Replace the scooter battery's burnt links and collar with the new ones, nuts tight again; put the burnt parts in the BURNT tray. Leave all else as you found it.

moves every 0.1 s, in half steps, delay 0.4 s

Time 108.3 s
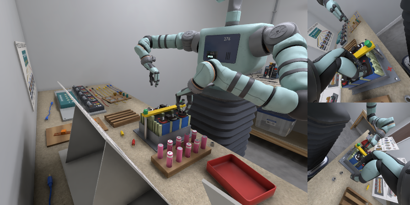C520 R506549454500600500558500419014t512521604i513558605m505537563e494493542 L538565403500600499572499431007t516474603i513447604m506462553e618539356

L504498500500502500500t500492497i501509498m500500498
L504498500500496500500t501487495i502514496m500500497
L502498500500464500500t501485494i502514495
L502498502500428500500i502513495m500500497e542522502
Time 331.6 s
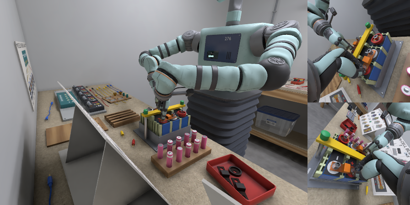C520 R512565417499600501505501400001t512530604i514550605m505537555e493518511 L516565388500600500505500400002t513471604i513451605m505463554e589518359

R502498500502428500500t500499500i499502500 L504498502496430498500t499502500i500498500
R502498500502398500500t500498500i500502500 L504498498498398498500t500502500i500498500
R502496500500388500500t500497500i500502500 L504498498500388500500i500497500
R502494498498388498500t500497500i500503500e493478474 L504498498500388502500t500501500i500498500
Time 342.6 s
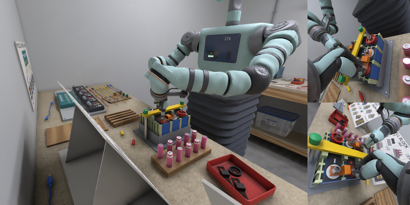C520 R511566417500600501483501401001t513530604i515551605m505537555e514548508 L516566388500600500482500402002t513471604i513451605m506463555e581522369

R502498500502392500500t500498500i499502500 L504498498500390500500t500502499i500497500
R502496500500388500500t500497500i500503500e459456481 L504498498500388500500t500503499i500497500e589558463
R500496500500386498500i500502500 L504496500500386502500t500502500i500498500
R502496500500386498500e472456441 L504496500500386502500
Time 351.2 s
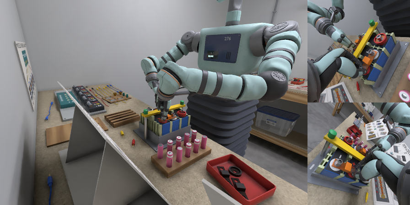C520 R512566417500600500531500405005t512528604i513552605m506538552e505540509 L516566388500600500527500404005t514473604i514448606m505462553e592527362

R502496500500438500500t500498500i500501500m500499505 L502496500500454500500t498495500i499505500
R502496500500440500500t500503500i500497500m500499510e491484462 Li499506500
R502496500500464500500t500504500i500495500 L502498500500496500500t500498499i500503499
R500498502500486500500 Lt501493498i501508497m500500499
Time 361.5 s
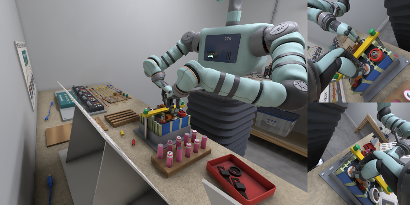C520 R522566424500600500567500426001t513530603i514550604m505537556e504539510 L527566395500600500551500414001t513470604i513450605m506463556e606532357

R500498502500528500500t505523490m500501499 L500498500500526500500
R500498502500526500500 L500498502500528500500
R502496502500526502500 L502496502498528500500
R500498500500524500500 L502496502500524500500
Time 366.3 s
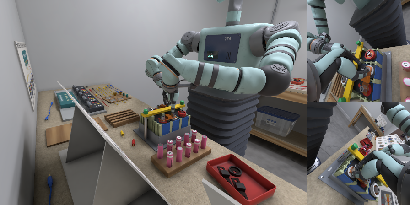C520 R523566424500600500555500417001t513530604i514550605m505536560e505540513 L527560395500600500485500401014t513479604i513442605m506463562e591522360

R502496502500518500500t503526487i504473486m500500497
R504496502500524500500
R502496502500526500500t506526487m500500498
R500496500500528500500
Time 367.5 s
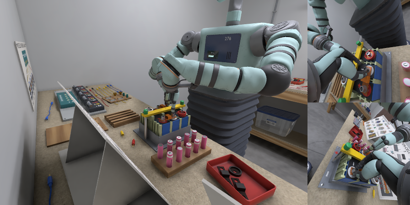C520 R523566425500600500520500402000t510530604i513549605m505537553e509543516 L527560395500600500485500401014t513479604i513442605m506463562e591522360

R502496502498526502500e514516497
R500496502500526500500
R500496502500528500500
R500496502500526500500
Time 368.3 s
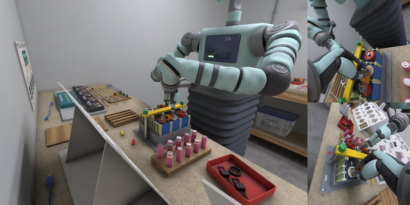C520 R523566424500600500492500400000t509530604i513549605m505538553e512547516 L527560395500600500485500401014t513479604i513442605m506463562e591522360

R502496502500502502500t503507498i500493498
Rt500499500i499500500
R500496502500498500500t500499500i500501500
Rt500498500i500501500
R500494502t500498500i500502500
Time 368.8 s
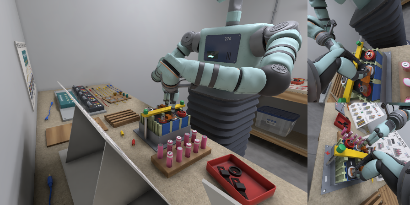C520 R523566424500600500487500401000t509531603i514549605m505538553e513548515 L527560395500600500485500401014t513479604i513442605m506463562e591522360

R502490502t501496500i500503500
R502486502t501498500i500502499
R502482502t500498500i500502499
R502480500t501497500i500502500m500499503
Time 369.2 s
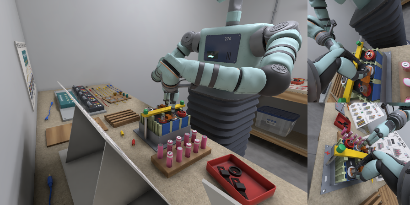C520 R523565424500600500488500401004t508528604i514552605m505538553e513548515 L527560395500600500485500401014t513479604i513442605m506463562e591522360

R502482500t502495500i499503500m500499506
R502486502t503496501m500499506
R502490502i499502500m500500505
Rm500500502
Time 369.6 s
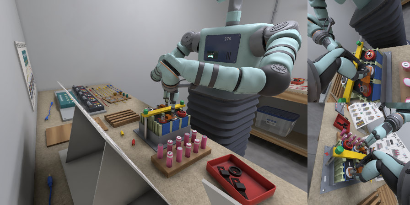C520 R523563425500600500488500401008t509525604i514555605m505538553e511547515 L527560395500600500485500401014t513479604i513442605m506463562e591522360

R502496500t501499500m500500502
Rm500500502
hold
Rm500500502
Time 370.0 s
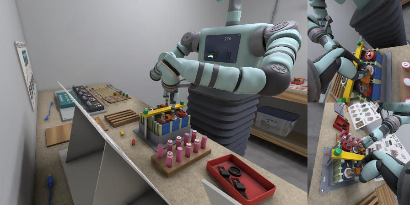C520 R523560425500600500488500401013t512521605i513558605m506536559e510545514 L527560395500600500485500401014t513479604i513442605m506463562e591522360

R502492502 L504494502500498500500
R502468502 L508482506500490500500
R500440504500498500500e475472483 L514472509500478502500
R485428521500490500500e466458501 L520478511500464502500e537516485
R463430541500480500500e461450533 L524490513502454500500
R442454562500464500500e476462565 L527496519502450500500
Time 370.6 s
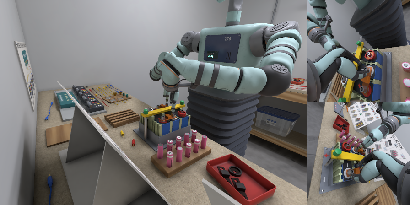C520 R523559425500600500487500401014t512520604i513558605m506536562e510545514 L527560396500600500487500401014t513479604i513442605m506463562e591522360

R425480577502452500500e493474582 L529496521500450500500
R419494585500450500500e503478580 L527498521500450500500
R421498583500452500500e504478566 L523504517500454500500
R434498566500460500500e502480544 L520514511502464500500
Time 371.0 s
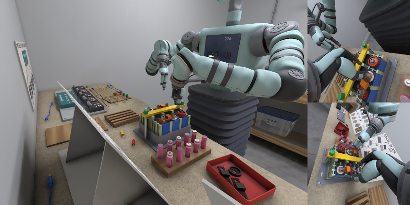C520 R517545431500600500499500400014t512520604i513558605m506536562e503536516 L531556398500600500516500401014t513479604i513442605m506463562e599525356

R454498548500472500500e499484524 L516520507502474500500
R477498525502484500500 L510514504500486500500
L504504502
hold
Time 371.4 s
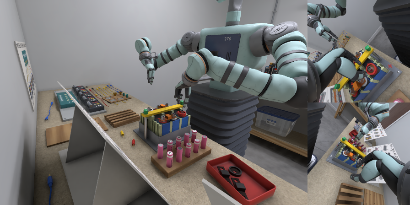C520 R499544449500600499535499406014t512520604i513558605m506536562e503531533 L537557402500600499550500414014t513479604i513442605m506463562e610529353

R502498502
R502498502
hold
hold
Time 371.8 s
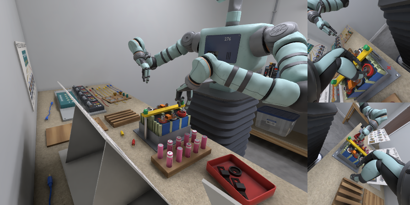C520 R495544453500600500545499411014t512520604i513558605m506536562e502529536 L538560403500600500558500419014t513479604i513442605m506463562e614532354

hold
R502498498 L502498500
L504500498
hold
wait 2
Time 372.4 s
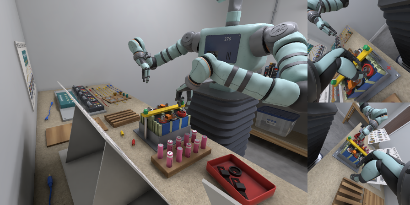C520 R495544453500600500545500410014t512520604i513558605m506536562e502529536 L538560403500600500558500418014t513479604i513442605m506463562e614532354

L500502500500496500500
L498508500500492500500t500498500i500502500
L500512500500492500500t500497500i500503500
L502512500500492500500t501492498i501508498m500500499
L502512500500492500500t500499500i500501500m500500501
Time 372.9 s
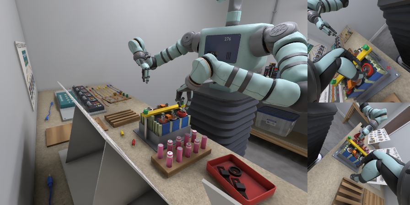C520 R495544453500600500545500410014t512520604i513558605m506536562e502529536 L538561403500600500558500418014t513479604i513442605m506463562e614532354

L504510500500494500500t500494499i500506499m500500499
L504504500500496500500t499503501i499497501m500500501
L502500502500496500500
Lt500504501
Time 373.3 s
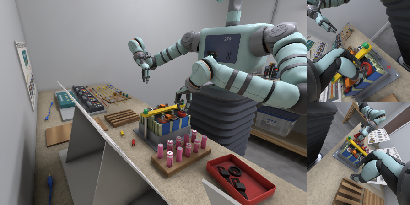C520 R495544453500600500545500410014t512520604i513558605m506536562e502529536 L538563403500600500563500422009t513476604i513445605m506463562e615534355

Lt500504501
Lt500504501
Lt500496500i500504500
hold
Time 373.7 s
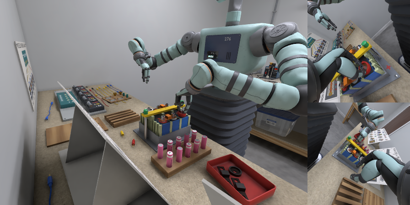C520 R495544453500600500545500410014t512520604i513558605m506536562e502529536 L538565403500600500566500425007t513474604i513446605m506463562e616535355

L502498500t500494500
Lt500499500i500501500
Lt500493498i501506498m500500499
Lt501487496i502512496m500500497
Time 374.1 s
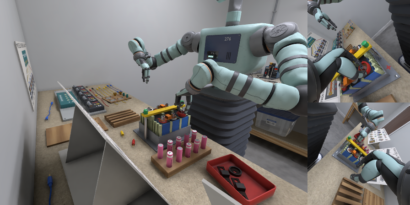C520 R495544453500600500545500410014t512520604i513558605m506536562e502529536 L538565403500600500566500425009t513477605i513446605m506463562e616535355

Lt502483494i503516494
Lm500500497
Lt502483494m500500497
hold
Lm500500497
hold
Lm500500497
Lt502483494
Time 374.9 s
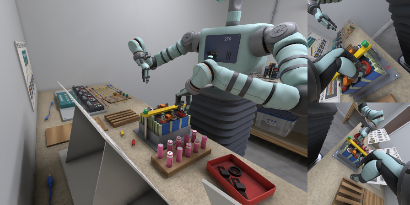C520 R495544453500600500545500410014t512520604i513558605m506536562e502529536 L538565403500600500566499425005t513474605i514449605m506463558e616535355

Lm500500498
Lm500499498
hold
hold
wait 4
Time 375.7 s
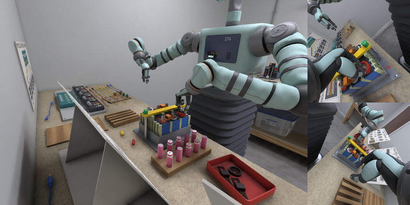C520 R495544453500600500545500410014t512520604i513558605m506536562e502529536 L538565403500600500566499425006t513474605i514449605m506462553e616535355

hold
hold
hold
hold
hold
hold
hold
hold
Lt503483494
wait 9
Lt503482494
hold
hold
hold
hold
Li502515495
hold
hold
hold
hold
hold
L502498502500498502500
hold
hold
hold
hold
hold
hold
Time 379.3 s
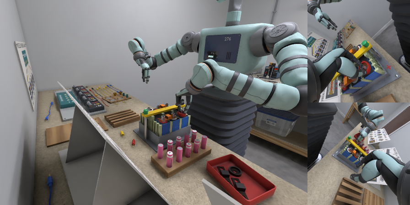C520 R495544453500600500545500410014t512520604i513558605m506536562e502529536 L538565403500600500567500425006t513474605i514449605m506462553e617535355

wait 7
L502498500500504500500
L502500500502526500500t504480492i502516493
L502500502502546500500t505473488i504523489
R502498500 L502500502500544500500i504524489
L500500502500534500500t501472488i505525488
L502500502500530500500
L504500502500528502500t498472488
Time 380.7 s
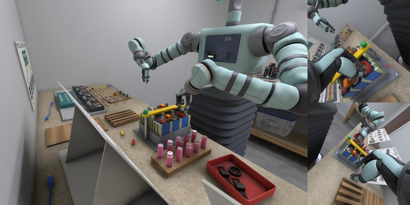C520 R495544453500600500545500410014t512520604i513558605m506536562e502529536 L538565403500600500556500417006t515474605i513449605m506462553e615534355

L504500502502528502500
L504500500502526500500
L504500500500516500500
Lt497472488i505525488
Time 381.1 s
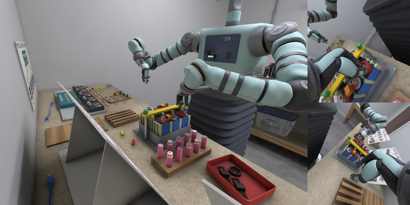C520 R495544453500600500545500410014t512520604i513558605m506536562e502529536 L537565403500600499533499406005t518474605i513450605m506462553e610532355

Lt496472488
hold
hold
Lt495473488
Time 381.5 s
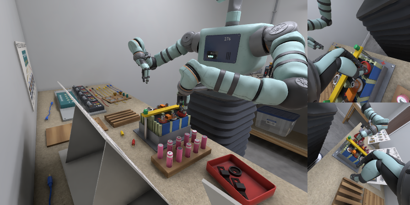C520 R495544453500600500545500410014t512520604i513558605m506536562e502529536 L537565403500600500519500402005t519474605i513450605m506462553e607530355

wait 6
Lt494473488i505526487
hold
hold
hold
L504498500500500500500
hold
hold
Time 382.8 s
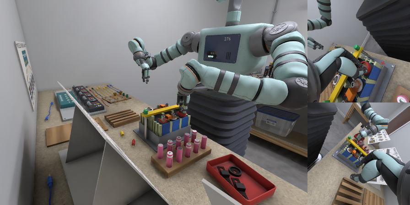C520 R495544453500600500545500410014t512520604i513558605m506536562e502529536 L537565403500600500519500402005t518474605i513450605m506462553e607530355

L504498500
L504498500500500500500
hold
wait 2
L504498502502504502500t497481493i503519492
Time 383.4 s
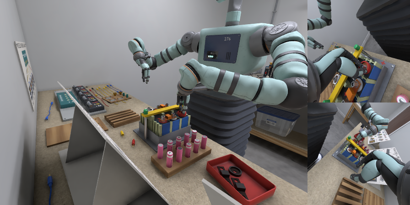C520 R495544453500600500545500410014t512520604i513558605m506536562e502529536 L537565403501600499520499402005t516473605i513450605m506462553e607530355

L506500502502508502500t499494498i501506498
Lt500501500i499499500
L506500500500500502500t503501500
Lt503502500i499498500
L504496498i499497500
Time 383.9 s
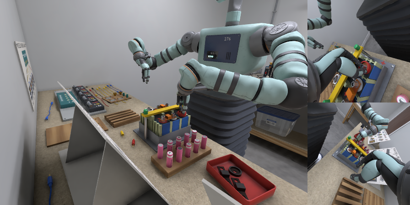C520 R495544453500600500545500410014t512520604i513558605m506536562e502529536 L537565403501600500520499402005t516473605i515449605m506462553e606530355

L502492498t502503500
L502488500t502504500i499497500
L502484500t499502500i499499500m500501504
L502480500t498502500i500498500m500502506
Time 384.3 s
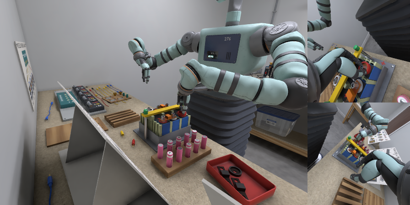C520 R495544453500600500545500410014t512520604i513558605m506536562e502529536 L538565403500600500518500402007t514475605i514448605m506462553e607530355

L502482500t497502500i500497500m500502506
L502486500m500502504
L502490500t498501500m499499504
hold
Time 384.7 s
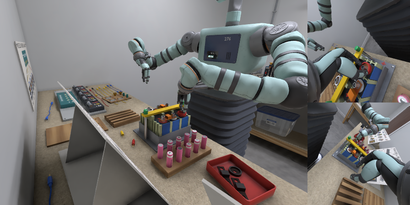C520 R495544453500600500545500410014t512520604i513558605m506536562e502529536 L537563403500600500518500402012t516478605i513445605m506462553e606529355

L502496500m500500502
Lm500500501
Lm500500501
hold
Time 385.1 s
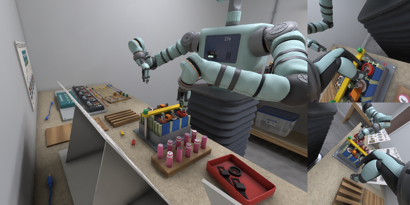C520 R495544453500600500545500410014t512520604i513558605m506536562e502529536 L537560403500600500518500402014t514480605i513442605m506465560e606528354

L504492502
L504468502
L504440496500498500500
L515428475500490500500
L530434453500478500500t500502500i500498500
L543458428502462498500t500508500i500492500
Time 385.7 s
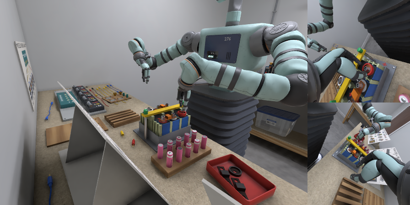C520 R495544453500600500545500410014t512520604i513558605m506536562e502529536 L538560403500600500518500402015t513480605i513441605m505464562e606527354

L555482408502450498500e605486470
L560494400500448500500
L558498402500450500500t500502500
L547498420500458498500
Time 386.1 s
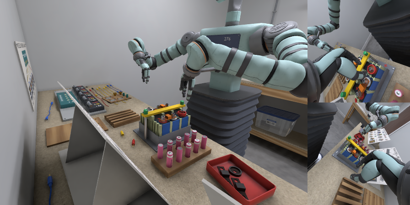C520 R495544453500600500545500410014t512520604i513558605m506536562e502529536 L540546397499600500526500404015t513480605i513441605m505464562e610518348

L532498445498470498500
L515498473498484500500
L504496494
hold
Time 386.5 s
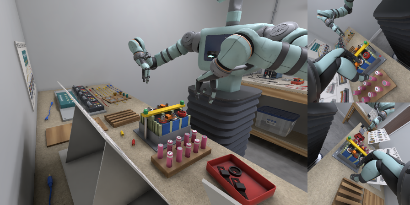C520 R495544453500600500545500410014t512520604i513558605m506536562e502529536 L553544376500600501561501421026t513487605i513434605m505464562e635514342

hold
L502498502
hold
L502498502
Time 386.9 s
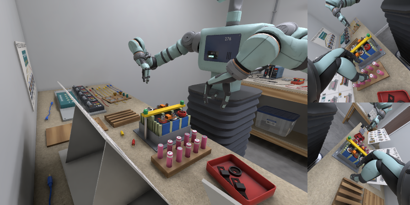C520 R495544453500600500545500410014t512520604i513558605m506536562e502529536 L557544368500600500572500431026t513488605i513434605m505464562e643512342

hold
hold
L502498502
hold
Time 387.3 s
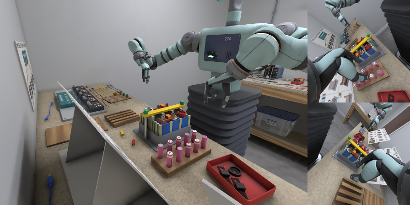C520 R495544453500600500545500410014t512520604i513558605m506536562e502529536 L557544368500600500572500431026t513487605i513434605m505464562e643511342

hold
hold
hold
hold
